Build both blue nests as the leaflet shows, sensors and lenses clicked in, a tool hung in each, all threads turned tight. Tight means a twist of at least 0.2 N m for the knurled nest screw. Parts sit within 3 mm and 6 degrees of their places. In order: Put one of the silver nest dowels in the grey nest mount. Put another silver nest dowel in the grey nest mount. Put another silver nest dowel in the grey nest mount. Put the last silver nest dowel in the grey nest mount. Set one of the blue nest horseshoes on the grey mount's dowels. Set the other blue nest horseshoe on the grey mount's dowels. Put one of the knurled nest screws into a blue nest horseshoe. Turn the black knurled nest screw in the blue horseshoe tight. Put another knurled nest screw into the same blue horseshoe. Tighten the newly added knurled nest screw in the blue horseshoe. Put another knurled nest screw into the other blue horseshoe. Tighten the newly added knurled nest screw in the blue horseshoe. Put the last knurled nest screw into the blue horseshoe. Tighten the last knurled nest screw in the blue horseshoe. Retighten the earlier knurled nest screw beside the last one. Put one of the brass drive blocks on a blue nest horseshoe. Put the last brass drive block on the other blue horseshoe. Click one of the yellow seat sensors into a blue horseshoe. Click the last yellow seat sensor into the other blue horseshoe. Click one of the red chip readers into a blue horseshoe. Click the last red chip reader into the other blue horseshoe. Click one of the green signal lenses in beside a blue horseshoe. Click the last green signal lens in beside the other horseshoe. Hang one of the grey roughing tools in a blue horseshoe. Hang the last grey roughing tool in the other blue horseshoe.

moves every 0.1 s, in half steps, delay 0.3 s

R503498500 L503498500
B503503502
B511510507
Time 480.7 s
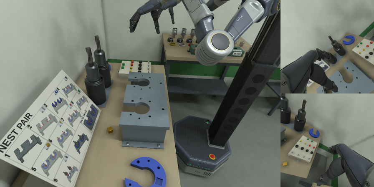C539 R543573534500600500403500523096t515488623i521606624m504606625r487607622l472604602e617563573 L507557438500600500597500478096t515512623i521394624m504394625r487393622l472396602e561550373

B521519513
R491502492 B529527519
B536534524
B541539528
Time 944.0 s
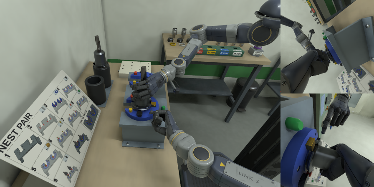C539 R497610385410542507484483403032t519517623i524572626m505555619r487546611l470562609e586573472 L510615351410517539460500408000t533422594i527391622m505459564r490462559l478463555e604594259

R510496501504500504500l504496499 L504452479
R511500503506500506500l504495498 L502452480
R511502503506500506500l504494498 L502452480
R513504504507498507500 L504450482
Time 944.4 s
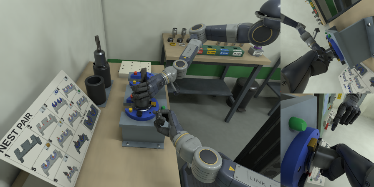C539 R497611384408538511483489402031t518518623i524572626m505555619r487546611l470561610e584571471 L511607345410518540459501409000t533422594i528390621m505459564r490462559l478463555e605587253

R511508503509498508500 L504452482
R513512501510498507500 L504454482
R513512501509498506500 L503472489
L503490497
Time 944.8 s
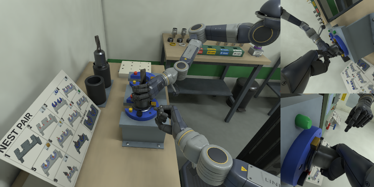C539 R496611384406532514484494401030t518519623i523573626m505555619r487546612l472556608e583572470 L511597341410518540459500409000t533422594i528390621m505459564r490462559l478463555e605580249

hold
hold
hold
hold
hold
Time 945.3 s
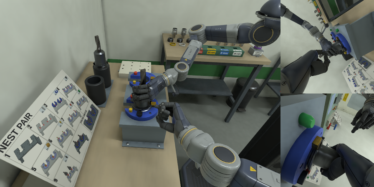C539 R496611384406531514484496401030t518519623i522574626m505555619r486547612l472555608e583572470 L511594339410518540459500409000t533422594i528390621m505459564r490462559l478463555e606577248

L504496501
hold
L503496503
hold
R513518501t499525495i500491499m500493497r502496497l502500500 L504494501
Rt499509499i500497500m500498499r501498499l501500500 L507486501
Rt500499500i500501500m500501500r500501500l500501500 L513476501
Rt500498500i500502500m500502500r500502500l500502500 L534466499
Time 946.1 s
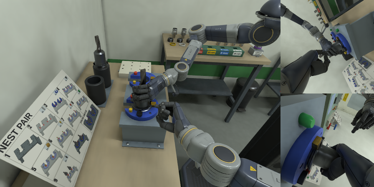C539 R496611384406531514484496401031t518519623i522574626m505555619r486547613l472555608e583572470 L511593339410518540459500409000t533422594i528390621m505459564r490462559l478463555e606577248

Rt501498500i500502500m500503500r499502499l499503500 L558462498
Rt501498500i500503500m500503500r499502499l501504500 L574470499
Rt500491501i500510500m500520504r497522504l501520502 L576482499
Rt498481501i499519499m500529505r501543506l501531501 L559490499
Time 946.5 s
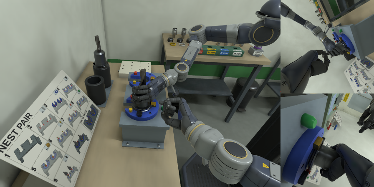C539 R497611384406530514484497401038t517515623i522578626m505558620r485551614l471557608e583573470 L518587338410518540459500409000t533422594i528390621m505459564r490462559l478463555e611572244

Rt498477500i498527497m500535504r503546505l500533498 L537496499
Rt498487500i499514499m499524501r504528502l500521496 L516500501
R501504501t499496500i500503500r503510500l502510497 L504500501500500500500
R514500500t499502500i500495501r502501501
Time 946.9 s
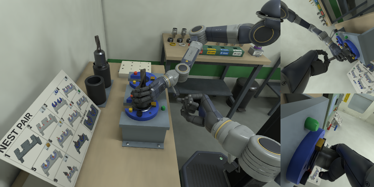C539 R498612384405530514485497401080t516498624i522597625m505587625r484590621l470587609e584574470 L531585338410517540459500409000t533422594i528390621m505459564r490462559l478463555e621570242

R531496497m500501500l502503499
R556490493t500501500l501502499
R579486493
R592484505e537496525
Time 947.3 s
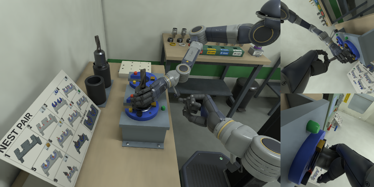C539 R501612384406530514485498401090t515494624i521599625m504599625r487600622l472598606e584574471 L531585338410518540459500409000t533422594i528390621m505459564r490462559l478463555e622570242

R594486521e552496533
R580492544e569496544
R562496560e577490550
R539496552e564488537
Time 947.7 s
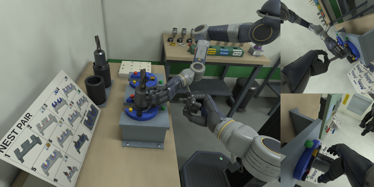C539 R520609385405530514485498401090t515494624i521599625m504600625r487600622l472599605e593573477 L531585338410517540459500409000t533422594i528390621m505459564r490462559l478463555e622569242

R523500534e541492520
R510500515e519494510
Re504498501
R501500501
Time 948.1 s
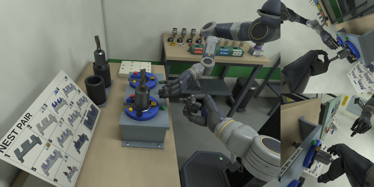C539 R529609395405530514485497401090t515494624i521599625m504600625r487600622l472599605e607572485 L531585338410518540459500409000t533422594i528390621m505459564r490462559l478463555e622569242

hold
hold
hold
L503500500
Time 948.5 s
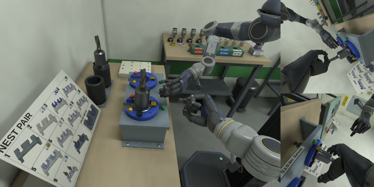C539 R529609396406530514485498401090t515494624i521599625m504600625r487600622l472599605e608572485 L531585338410518540459500409000t533422594i528390621m505459564r490462559l478463555e622569242

hold
hold
L503500500
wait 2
B501498500
B503493502
B506485503
B509476504
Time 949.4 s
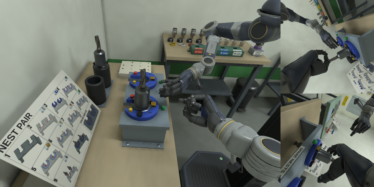C539 R529609396406530514485498401090t515494624i521599625m504600625r487600622l472599605e608572485 L531585338410518540459500409000t533422594i528390621m505459564r490462559l478463555e622569242

B512468506
B514461508
B517455509
B519450509
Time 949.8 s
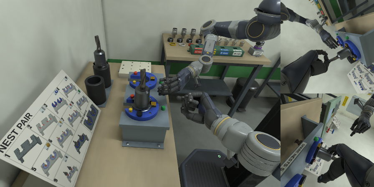C539 R527609402405530513486498401090t515494624i521599625m504600625r487600622l472599605e603572495 L529585344410517539460501408000t533422594i528390621m505459564r490462559l478463555e620569252

B521445510
B523441511
B524439512
B524437512
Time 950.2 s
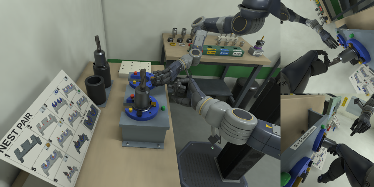C539 R519609420405530510488498401090t515494624i521599625m504600625r487600622l472599605e592572516 L523585363409518537463500407000t533422594i528390621m505459564r490462559l478463555e617569274

B524436512
B524437512
B524439512
B523441511
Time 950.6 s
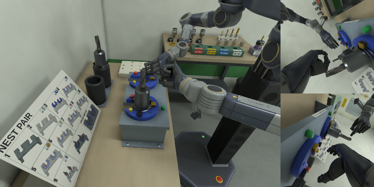C539 R507609444405530507492498400090t515494624i521599625m504600625r487600622l472599605e577572542 L513585386407518533466500406000t533422594i528390621m505459564r490462559l478463555e611569301

B521445511
B520449510
B518454509
B515461507
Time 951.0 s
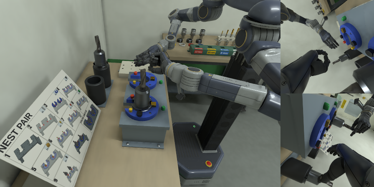C539 R497609464405530504495498400090t515494624i521599625m504600625r487600622l472599605e566572561 L505585407406518530469500405000t533422594i528390621m505459564r490462559l478463555e606569321

B512468506
B509475505
B506483503
B503491502
